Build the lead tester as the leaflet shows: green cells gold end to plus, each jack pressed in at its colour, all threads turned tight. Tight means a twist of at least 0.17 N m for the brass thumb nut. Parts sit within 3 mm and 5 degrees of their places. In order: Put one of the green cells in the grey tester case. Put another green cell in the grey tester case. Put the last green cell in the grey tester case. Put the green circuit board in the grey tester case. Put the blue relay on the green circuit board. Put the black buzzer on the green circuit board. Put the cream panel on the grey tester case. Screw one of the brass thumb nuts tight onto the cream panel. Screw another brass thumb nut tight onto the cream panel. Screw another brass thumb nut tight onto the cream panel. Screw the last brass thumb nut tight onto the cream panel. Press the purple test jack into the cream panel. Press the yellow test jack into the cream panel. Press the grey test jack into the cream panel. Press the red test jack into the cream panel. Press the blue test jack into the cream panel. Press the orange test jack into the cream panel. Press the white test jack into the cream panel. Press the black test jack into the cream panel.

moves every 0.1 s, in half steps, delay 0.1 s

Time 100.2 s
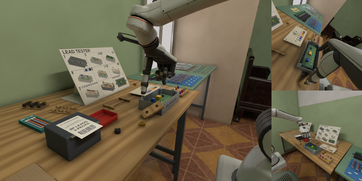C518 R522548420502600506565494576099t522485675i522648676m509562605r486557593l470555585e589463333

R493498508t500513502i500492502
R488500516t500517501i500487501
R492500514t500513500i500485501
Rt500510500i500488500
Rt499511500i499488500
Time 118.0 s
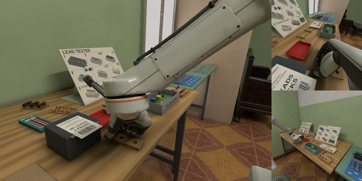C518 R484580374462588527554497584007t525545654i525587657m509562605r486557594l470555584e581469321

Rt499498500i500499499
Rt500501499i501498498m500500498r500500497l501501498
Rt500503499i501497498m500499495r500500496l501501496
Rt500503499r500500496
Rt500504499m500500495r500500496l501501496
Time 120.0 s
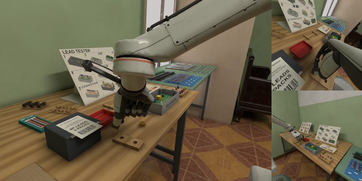C518 R487569374480598508521497598007t525545654i525585657m509562596r486559585l470557577e592465322

R514498504497460470500i500497499m500500499r500501499l500500499
R511498503500462470500t500504498m500501497r500501497l500501498
R511498503501462470500i501496498m500501496l500501497
R511498503504462470500m500501496r500501497
R513498502505462472500t501504499i501495498r500501497l500501498
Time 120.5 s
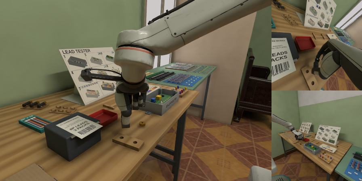C518 R492569375508600505482496598006t525546654i526585656m509563592r486560582l469558574e592465322

R513498502507462471500m500500498
R513500502510462472500
R512500500512462473500
R512498500515462473500
R512498500516462475500
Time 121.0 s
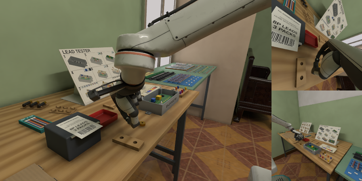C518 R496569376530593523447496585006t525546654i525585657m509563590r486560580l468559573e592465322

R512500500517462477500
R509500500520462478500
R506500499522462478500
R503500496523462480500
R501500497523462483500
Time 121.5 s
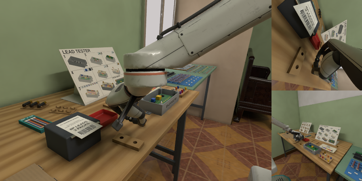C518 R498568378535578552419497559006t525546654i525585657m509563590r486560580l468559573e595465320

R501500497525462484500
R503500498527462487500
R503500498528462489500
R504502500529462491500
R504504500526464493500
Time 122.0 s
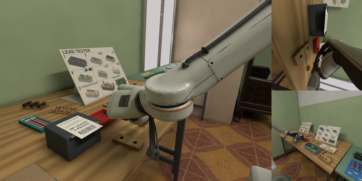C518 R497567378519556581403497525006t525546654i525585657m509563590r486560580l468559573e600464319

R502516499516478496500i500496499r500501499
R501528502i500497499r500501500l501500500
R501530502500500500500t500502499i500498499m500500502r500500502l501499501
R503522501m500499504r500499503l501499503
R503514501m500499505r500498504l501499503
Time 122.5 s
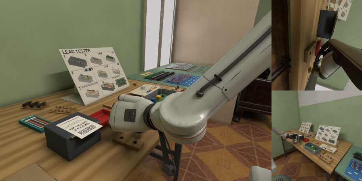C518 R497573379512550586401498515007t525546654i525585657m509563592r486560582l469558574e597464319

R501508502m500499504l501499503
R500502500
R502500499
hold
hold
hold
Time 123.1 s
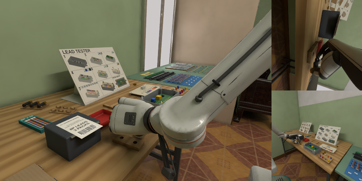C518 R497574378512550586401498515006t525546654i525585657m509562595r486559585l470557577e596464319

hold
Rt500502500m500500501r500500501l501500501
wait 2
R501506502
R501514502
R503514501
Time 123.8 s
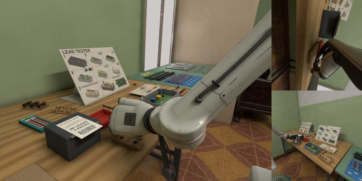C518 R497576379512550586401498515006t525545655i525585657m509562596r486559586l470557578e594465319

R503510501
R500506500500498500500
R500506500
Rt502503499
Ri500497499m500501499r499500499l500500499
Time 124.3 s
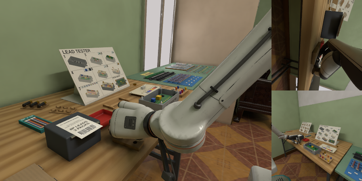C518 R497577378511550586401498514007t523545654i525585657m509562596r486559586l470557578e593465319

Rt504504499i501496498m500501498r499501498l500501498
Rm500501497r499501497l500501497
Rt504505499i501495498m500501496r500501497l500501497
R503500501m500501496r500501497l500501497
R503498501t503504499i500497499m500500498
R501498502t501501500i500499500m500500501r500500501l500500501
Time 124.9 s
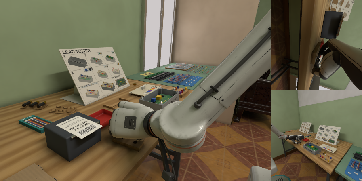C518 R497577379511550586401498514007t524546654i525584657m509564591r486560581l469559574e594465319

Rt499499500i500501500m500499503
Rt499498500i500501500
Rt499497500i500502500
Rt500497500i500503500
Rt500496499i500504499
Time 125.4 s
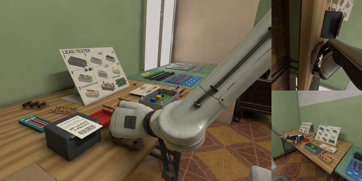C518 R497577379511550586401498514010t523543654i525586657m509563594r486560583l468559575e594465319

Rt500498500i499505499m500499505r500498504l501498504
Rt501500501m500499508r500497505l501499504
Rm499500508r500499504l500500504
Rt501501500m499500506r500500503l500500504
Rr500500503l500500502
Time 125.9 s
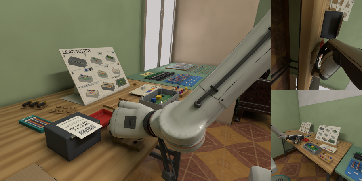C518 R497577379511550586401498514014t523541655i524592656m509562602r486558588l469558579e594465319

Rm500500502r500500503l501500502
R503498501t501500500r500500503l501499501
Rr500500503
Rl501499501
R500498500l501499501
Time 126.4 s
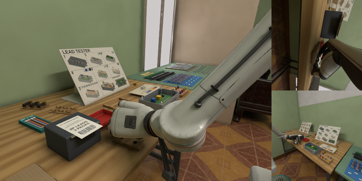C518 R497577379511550586401498514014t524541654i524593656m509562604r486557593l470556583e594465319

hold
Rl500500501
Rm500500501l500500501
hold
hold
Rr500500501
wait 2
R503494501
R503488501
R503480501
R501476502
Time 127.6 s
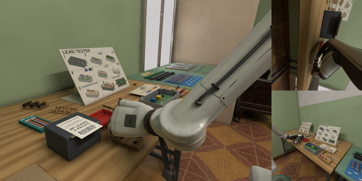C518 R497574379511550586401498514014t525541654i524593656m509561605r486557594l470556584e596464319

R500470500
R501466502497500499500t500499500i500501500
R505470504483500494500
R504476507469500490500
R500484509463500491500
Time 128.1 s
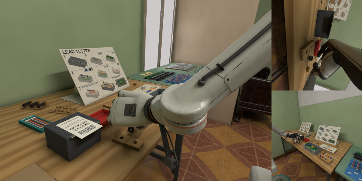C518 R497568379513557581401503514015t524541654i524593656m509562605r486557594l470556584e606463319

R499492507461502492500i500499500
R499494507462504494500
R499496507465504494500
R502498508463506495500
R502500508461508496500
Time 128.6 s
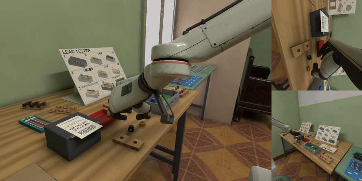C518 R497568380521579558402516513016t524540654i524593656m509562605r486557594l470556584e607463320

R502500508462508498500
R504502507463508500500
R504502507463508502500
R502502508463508504500
R502504508465508508500
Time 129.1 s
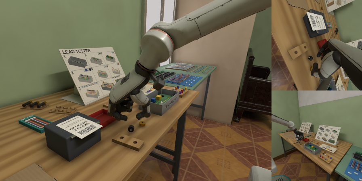C518 R498569380524594525403522514016t524540654i524593656m509562605r486557594l470556584e602464324

R504504507465510510500
R504506507466510512500
R504506507465508515500
R504508507466506517500
R504508507467506518500
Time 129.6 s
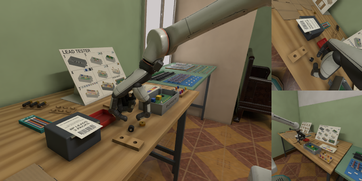C518 R498571380515599492402516515016t524540654i524593656m509562605r486557594l470556584e599464329

R504510507466506521500
R505510509467506523500
R505510509467504523500
R506510506467502523500
R504508503476502515500
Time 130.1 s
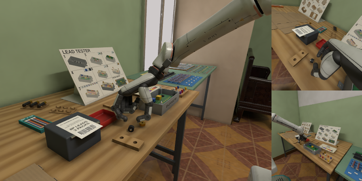C518 R497573381495592461401501516016t524540654i524593656m509562605r486557594l470556584e595467338

R503504501490500506500
hold
hold
R502498499500502500500
hold
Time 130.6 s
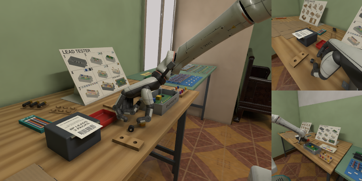C518 R497574381490588454401497516016t524540654i524593656m509562605r486557594l470556584e594467340

R502498499500500500500
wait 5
R501498497
hold
hold
R499502487500498500500
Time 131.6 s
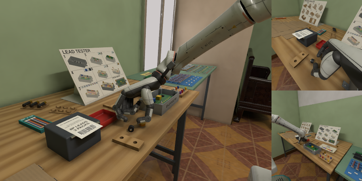C518 R497574381490588454401498517016t524540654i524593656m509562605r486557594l470556584e594467340

R495506475501496502500
R496516477501496502500
R498524485
R501524493498498501500
R501516497
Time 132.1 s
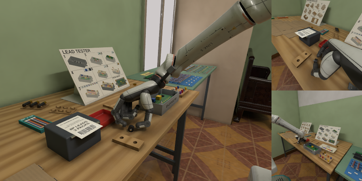C518 R496578376491588454401497514016t524540654i524593656m509562605r486557594l470556584e592468341

R503506501
R503502501
hold
Rt499504500i500495500
hold
Rt499504501i501495500
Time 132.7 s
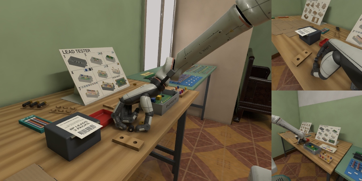C518 R496580376491588453401497514013t525542654i524591657m509562605r486557594l470556584e592468341

Ri501495500
Rt499502501i501495500
Rt499502500i500495500
Rt499500500i500499500
Rt499501499i500498499r500500499
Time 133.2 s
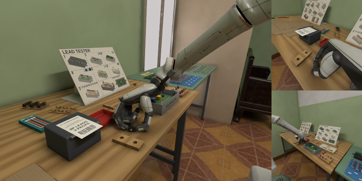C518 R496580376491588453401497514007t525545655i525585657m509562605r486557594l470556584e592468341

Rt499503499i500496498m500500496r500500496l501501496
hold
Rt500505499i501495498m500500495r500500496
Rm500500495r500500496l501501497
Rr500500496l501501497
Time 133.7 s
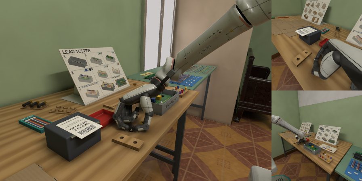C518 R496580376491588454401497514006t525545654i526583656m509562600r486557590l470557580e592468341

Rm500500496r500501496l500501497
Rm500500496r500501496l500501497
R499498498
R499494498m500500496r499501496l500501497
R502486499t499504499m500501496r499501496l500501497
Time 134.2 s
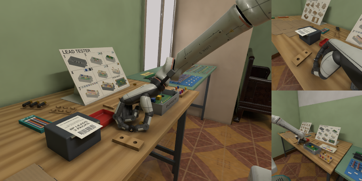C518 R496579376491588453401497514006t525545654i526584656m509562593r486558583l470559575e592468341

R502476499t499502499i500498499m500502498r499502498l500500499
R502470499m500501502r500501501l501499502
R502466499t500502499m500500504r500500503
R502466495508500493500m500499504r500499503l501499503
R502466487522502486500
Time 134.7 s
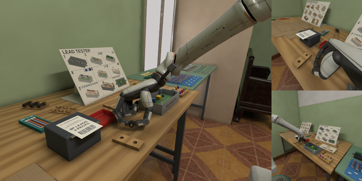C518 R496573376491588454401497514007t524545654i525584656m509563594r486559583l469558576e595466337

R502472478531502478500t501503499i501497499r500500501
R504484477533500477500t501504499i501496499r500501499l500500499
R503490480534500479500m500501498r500501498
R503492480535498481500t501505499m500501497r500501497l500501498
R502492478535496481500i501495498m500501496r500501497l500501497
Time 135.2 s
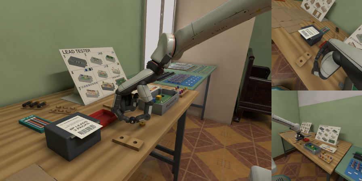C518 R498568372509598482402512516006t525545654i526584657m509563594r486560583l469558576e603464325

R502494478534496483500m500501497r500501497
R502496478535496485500
R505498479533496486500
R505498479534496488500
R505498479535496490500
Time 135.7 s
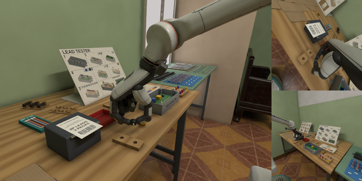C518 R499567368523596514404520518007t525545655i526584657m509564590r486560580l469559573e608463320

R505498479536494491500
R505502479536494494500m500500499r499501499l501501499
R504502482535496497500
R504502482537496500500
R505504481539496501500
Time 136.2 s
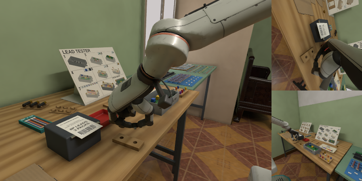C518 R500567364526583550404517521007t525545655i526584657m509564589r485561580l469560572e611463319

R505504481539498501500
R505506481539500501500
R504506482539500504500
R504508482540500506500
R506508483541502505500
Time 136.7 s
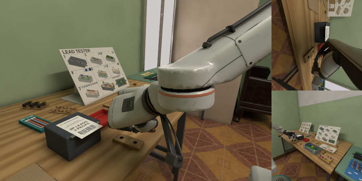C518 R501567360522563575403505524007t525545655i526584657m509564589r485561580l469560572e604463318

R504512486531502503500
R502518495516502500500
R504518503
R504514503
R504508503t501504499i500496498
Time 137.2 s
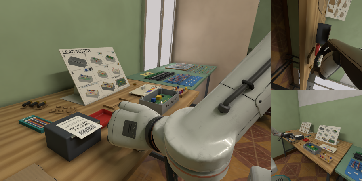C518 R501570358521548585403498525007t525545655i526584657m509564589r485561580l469560572e595465315

Rt501502499i500498499m500499502r500499501l501499502
Rm500499504r500499503l501498503
Rm500499505r500498504l501498504
Rm500499504r500499504
hold
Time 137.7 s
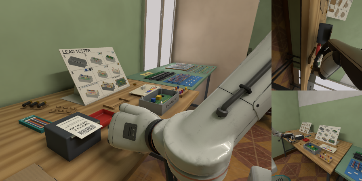C518 R501571358522548585403499526007t526545655i526584657m509563594r486559583l469558576e594465315

hold
R501498502
hold
Rm500500501r500500501l501500501
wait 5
R498504501
R495510503
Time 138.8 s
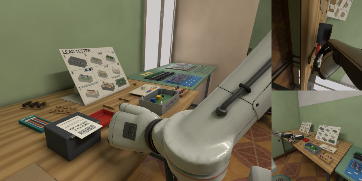C518 R501571359522548585403499526006t526545655i526584657m509562596r486559586l470557578e594465315

R497510502
R498508501
R500506500
R503506501
R503504501
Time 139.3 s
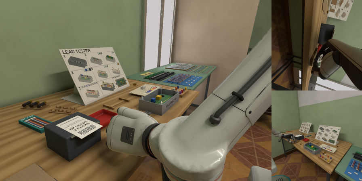C518 R500573359522548585403499526006t526545655i526584657m509562596r486559586l470557578e591465314

hold
hold
R501500502t500502500i500498499
Rt500501500i500499500
Rt500499500i500501500
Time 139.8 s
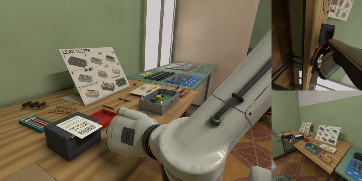C518 R500574359522548585403499526007t525545655i525584657m509562596r486559586l470557578e591465314

Ri500501500
Rt501498500i500502500
Rt501497500i500503500
Rt500494500i499507499m500500501r500500501l500500501
Rt500494500m500500505r500498504l500499503
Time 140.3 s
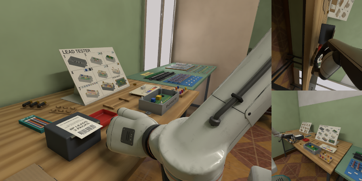C518 R500574359522548585403499526012t525542654i525589657m509562596r486559586l469557578e591465314

Rt500495500i499503499m500500507r500498505l501498504
Rt500497501m500500507r500498505l501498504
Rr500500503l500500502
Rr500500503l500500502
R503498501m500500501l501500502
Rt500501500l501500502
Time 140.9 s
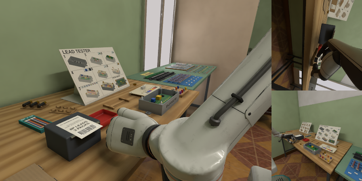C518 R500574359522548585403499526019t524537655i524592656m509562604r486557593l469555583e591465314

Rt500502500
R501498502
Rt500502500
R501494502t500503500
R503492501
R503486501
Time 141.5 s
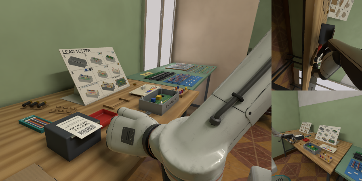C518 R500573359522548585403499525015t524540655i524592656m509562605r486557594l470555585e592465315

R500478500
R500470500
R503466501
R503468501
R501474502
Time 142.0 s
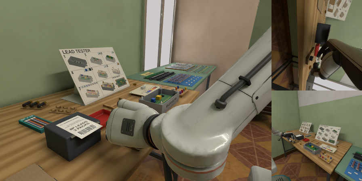C518 R500565359521548585403499525014t524541655i524592656m509562605r486557594l470555585e598464316

R501486502
hold
hold
hold
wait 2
R502496499495510503500t499495500i499505500
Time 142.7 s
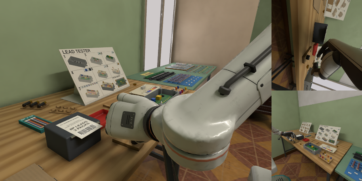C518 R500564359522548585403499526014t524541655i524592656m509562605r486557594l470555585e599464316

R500494500489520504500
R498490501482530508500t500496500
R501486502479540512500i500501500
R501484502476544515500
R501486502477548517500
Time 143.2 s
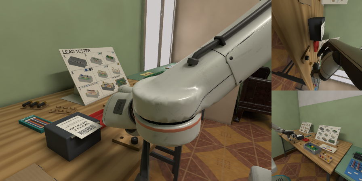C518 R501562358540564565416497554022t524536655i524597656m509562605r486557594l470555585e594465316

R504484503478550519500
R505486502479548521500
R506486503483546523500
R508486502486548524500
R510486501487550526500
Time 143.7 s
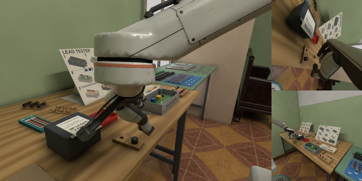C518 R502560356547583531450496587022t524536655i524597656m509562605r486557594l470555585e589466317

R510486501490550528500
R512486500493548529500
R512486500497548527500
R512488498499548528500
R512488498499548528500
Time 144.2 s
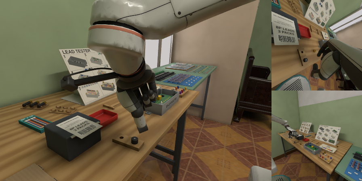C518 R504557354529595506497494600022t524536655i524597656m509562605r486557594l470555585e591465319

R514488497504548528500
R513490495506546527500
R512492493508542523500
R510492494508534518500
R507494496507526512500
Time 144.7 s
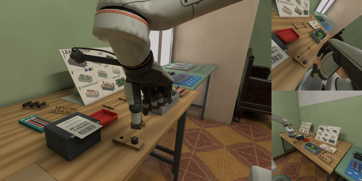C518 R506555353506600504539493592022t524536655i524597656m509562605r486557594l470555585e594465319

R506496499505520509500
R503498501502510503500
R502498499
R503498501500500500500
hold
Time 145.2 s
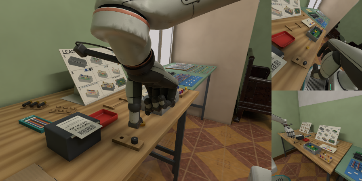C518 R506554352503600506548493588022t524536655i524597656m509562605r486557594l470555585e593465319

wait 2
Rt500497505i499505507
Rt500483517i497521519
Rt500465521i497539520
Rt500458514i499538511
Rt498466503i501528500
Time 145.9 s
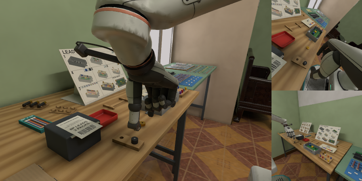C518 R506554352503600506548493588064t524510675i520630678m509562605r486557594l470555585e593465319

Ri501512498
Rt498493499
hold
hold
hold
